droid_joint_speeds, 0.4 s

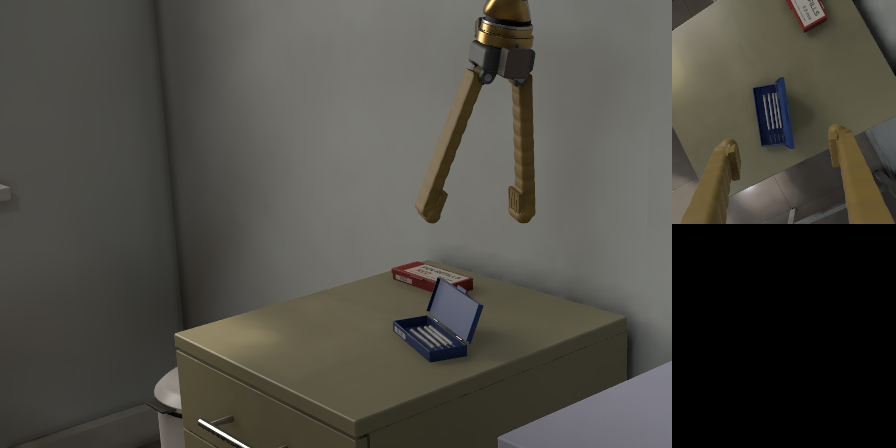R joints 0 50 68 5 72 63, 1037 21 193, -18 8 -98, 90 42 -13, 109. Camera 1046 -1407 555, -13 96 -25, 99 12 -5

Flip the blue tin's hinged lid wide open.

[0.00, 0.00, -0.01, 0.00, 0.01, 0.00, 0.00]
